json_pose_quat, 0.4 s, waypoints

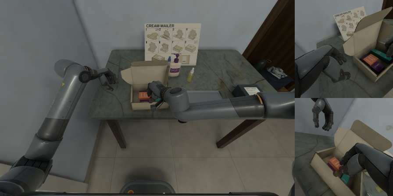R 546 -16 856, 30 21 -93, 86 37 36, 4, tips 17 34 124, 24 53 125, 6 55 125, -13 56 121. L 587 185 894, -3 -40 -91, -98 17 -4, 36, tips 17 -21 123, 26 -73 125, 6 -73 125, -15 -73 121. Base. Head 0 50. Camera 128 1 1332, 64 0 -77, 0 -100 0
{"right": {"position": [0.546, -0.016, 0.856], "rotation": [0.069, 0.537, 0.823, 0.172], "gripper": 0.004, "thumb": [0.017, 0.034, 0.124], "index": [0.024, 0.053, 0.125], "middle": [0.006, 0.055, 0.125], "ring": [-0.013, 0.056, 0.121]}, "left": {"position": [0.587, 0.185, 0.894], "rotation": [0.143, 0.628, -0.750, 0.149], "gripper": 0.036, "thumb": [0.017, -0.021, 0.123], "index": [0.026, -0.073, 0.125], "middle": [0.006, -0.073, 0.125], "ring": [-0.015, -0.073, 0.121]}, "base": [0.000, 0.000, 0.000], "head": [0.002, 0.871]}

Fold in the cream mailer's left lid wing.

{"right": {"position": [0.590, 0.010, 0.830], "rotation": [0.006, 0.574, 0.809, 0.127], "gripper": 0.000, "thumb": [0.017, 0.040, 0.124], "index": [0.023, 0.051, 0.124], "middle": [0.006, 0.052, 0.125], "ring": [-0.014, 0.052, 0.121]}, "left": {"position": [0.587, 0.184, 0.893], "rotation": [0.140, 0.629, -0.750, 0.150], "thumb": [0.016, -0.020, 0.123]}, "head": [0.002, 0.869]}
